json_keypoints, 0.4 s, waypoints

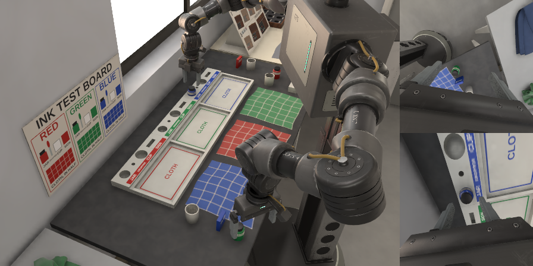R 420 -520 100, 1 0 -100, -86 51 -1, 58. L 328 401 222, 0 0 -100, 94 33 0, 110. Base. Camera 535 998 1075, -8 -76 -65, -99 10 0
{"right": {"points": [419.4, -519.8, 220.2, 453.5, -540.0, 100.4, 386.5, -500.5, 99.9]}, "left": {"points": [327.5, 401.2, 341.7, 389.0, 422.5, 221.8, 266.4, 379.2, 221.7]}, "base": [0.0, 0.0, 0.000]}

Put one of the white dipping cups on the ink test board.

{"right": {"points": [364.3, -560.6, 222.5, 398.2, -580.5, 102.6, 331.2, -541.0, 102.3]}, "left": {"points": [327.8, 400.8, 341.7, 389.3, 422.2, 221.8, 266.7, 378.9, 221.7]}}
